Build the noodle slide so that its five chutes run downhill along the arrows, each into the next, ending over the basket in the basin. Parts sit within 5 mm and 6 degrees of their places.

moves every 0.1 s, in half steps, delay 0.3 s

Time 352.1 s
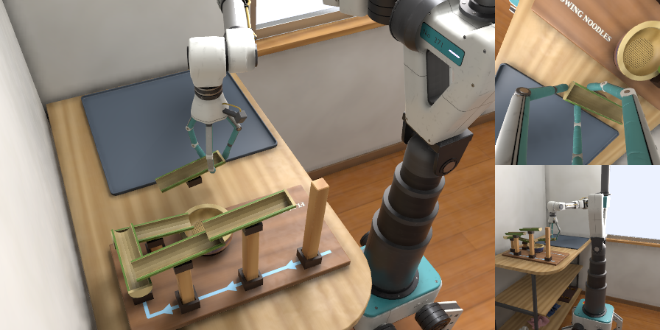C545 R479711461500600499411500454045t500471699i526514700m475515700e498634550

R582384438
R588388434502504499500
R593392431502504499500
R595396430502506499500
R598402427e476430411
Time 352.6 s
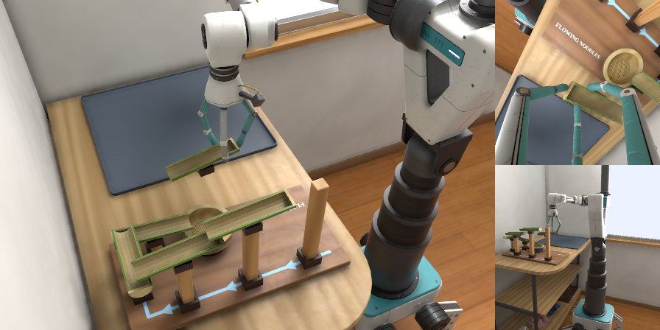C545 R491691451499600499411499455045t500471699i526514700m475515700e493625541

R602406425500504500500
R604410421500504500500i491499498
R607414419500504500500t500501500
R609420418500506500500
R612426416i491498498
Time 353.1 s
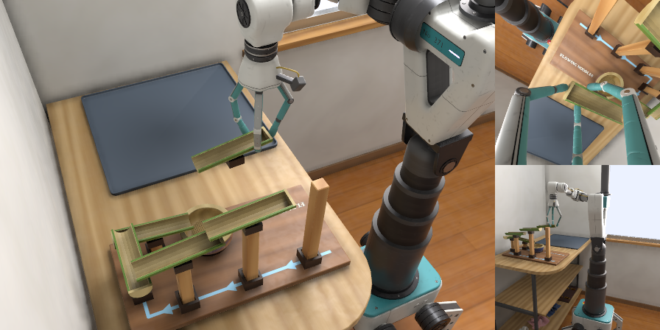C545 R509671437499600500409499458045t500471699i525514700m475515700e487611522

R614436415500504500500
R612446416500504500500
R606464420500504500500
R593480431
R574500448
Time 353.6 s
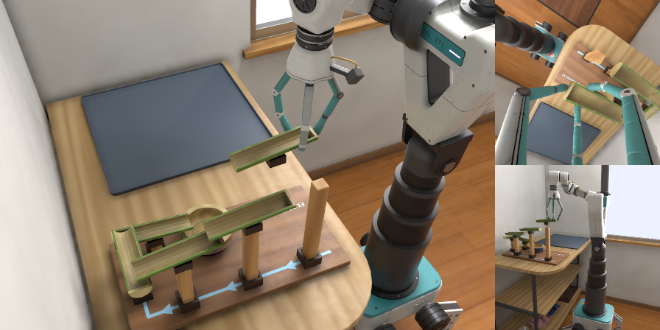C545 R530657421499600500408499461046t500471699i525515700m475515700e488596497

R553514464
R531518478
R517514489
R508508495
hold
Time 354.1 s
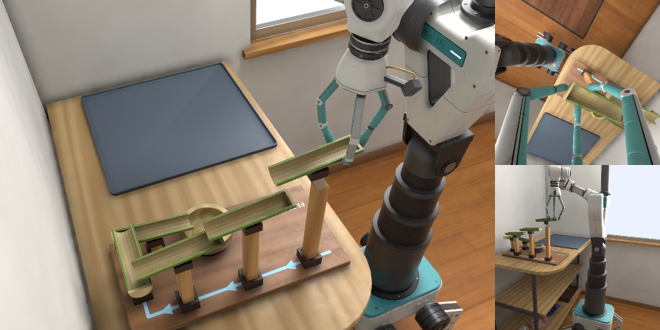C545 R545655409499600501408499462046t500471699i525515700m475515700e492591481

hold
hold
R504502500498502501500
R506506498498502504500
R506512498
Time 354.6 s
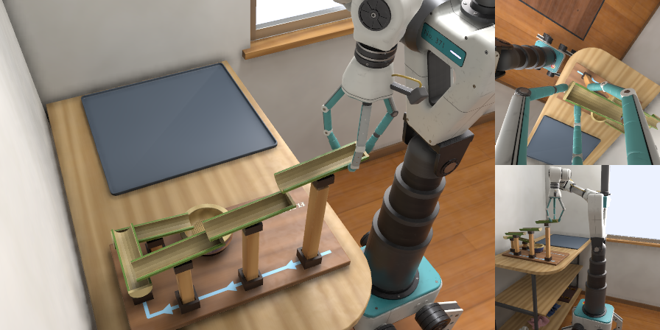C545 R547657409499600500408499462046t500471699i525515700m475515700e492592480

R504516500498500504500
R504518500
R503520501
R504522500
R504522500
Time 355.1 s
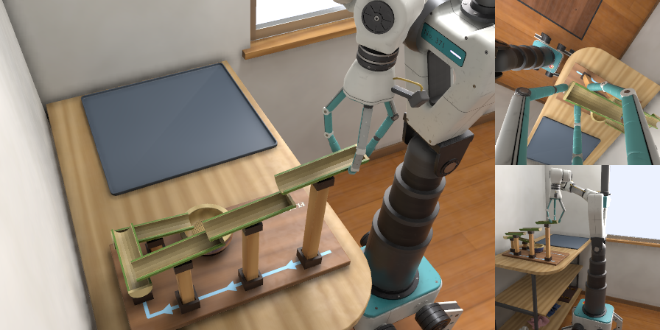C545 R547659408497600499407497463046t500471699i525515700m475515700e492593480

R503518498
R503514498
hold
hold
hold
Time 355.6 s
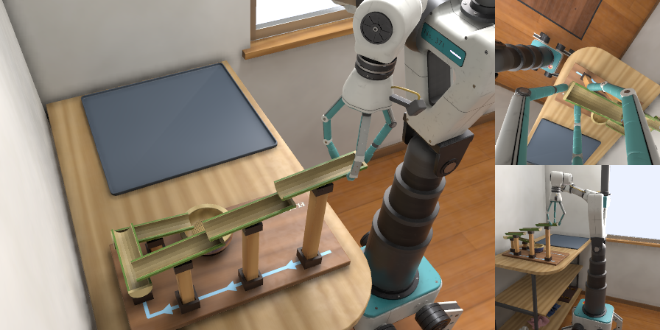C545 R547663409497600498407497463046t500471699i525515700m475515700e491595480

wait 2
Rt500501500i493499499m507499499
Rt500501500i498500500m502500500
Rt500499500i501500500m499500500
Rt500498500i501501500m499501500
Rt500497500i502501500m498501500
Rt500497500i502502500
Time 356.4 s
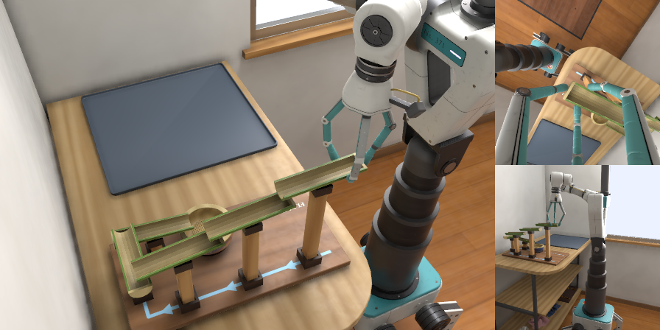C545 R547664408497600498407497463047t500471699i526515700m474515700e491595480

Rt500494500i505503500m495503500
Rt500492500i507504500m493504500
hold
hold
hold
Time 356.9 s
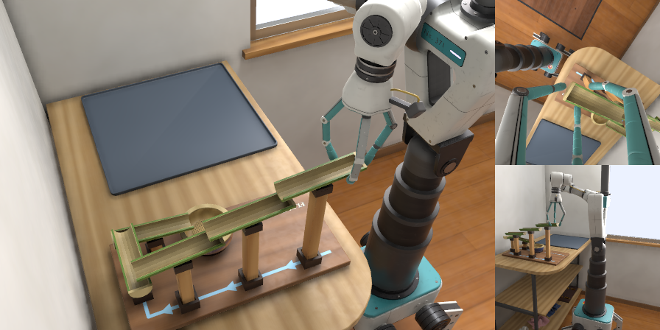C545 R547664408497600498407497463059t500464699i531518700m469518700e491595480

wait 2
R502494499t500499501
R502486499
R503466501
R501444502
R498420508
R490404518
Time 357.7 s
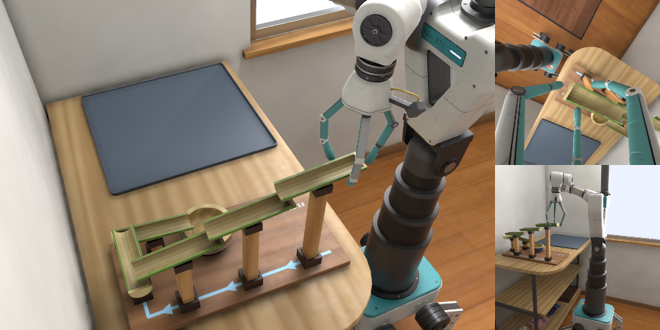C545 R547663408497600498407497463067t500460700i534520700m466520700e491594480

R479404537
R468412558
R457432577
R450450589
R444468595
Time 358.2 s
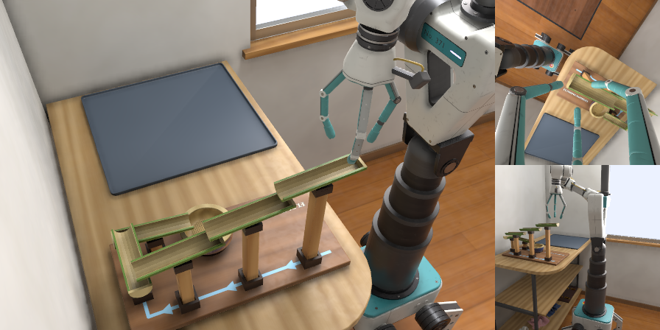C545 R545647412497600498407496463067t500459700i534520700m466520700e493587487

R443480596
R449490587e505512618
R458494575e514500607
R472496553e517494582
R484496531
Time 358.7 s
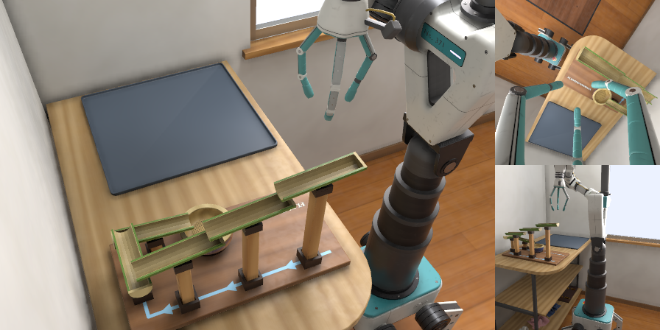C545 R534639430497600498407497463067t500459700i534520700m466520700e492588510

R493498514
hold
hold
hold
hold
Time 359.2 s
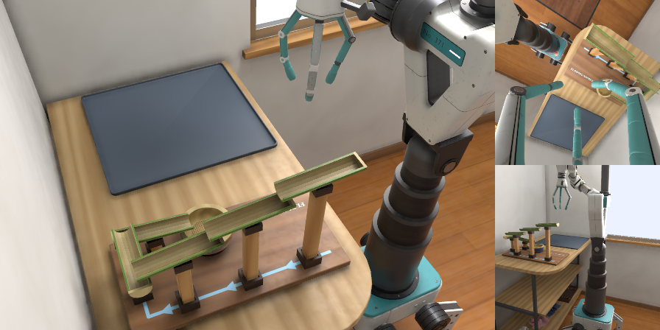C545 R529639439497600498407497463067t500459700i534520700m466520700e494587520

hold
hold
hold
hold
hold
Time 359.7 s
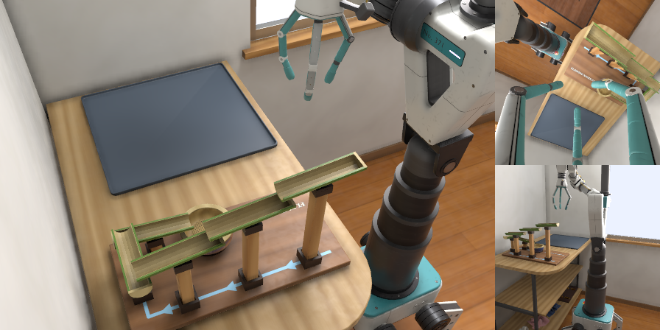C545 R528639439497600498407497463067t500459700i534520700m466520700e494587520

hold
hold
hold
